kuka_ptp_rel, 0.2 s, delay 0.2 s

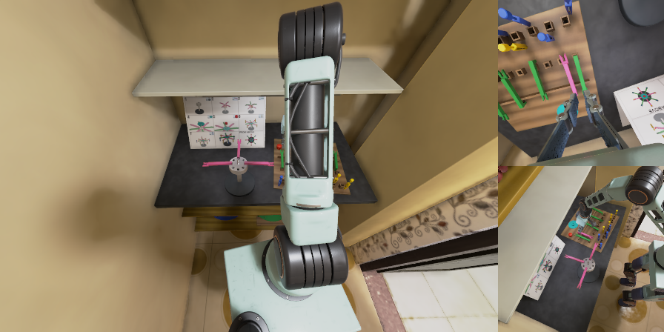R joints 8 41 -19 103 26 30 -25, 543 -204 130, 18 -6 -98, 31 95 0, 16. Torso joints 425. Camera -7 118 753, 59 -13 -80, -22 -98 0

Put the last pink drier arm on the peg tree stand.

PTP_REL {A1 0.94, A2 1.71, A3 0.97, A4 -0.52, A5 0.53, A6 -1.31, A7 -0.71}
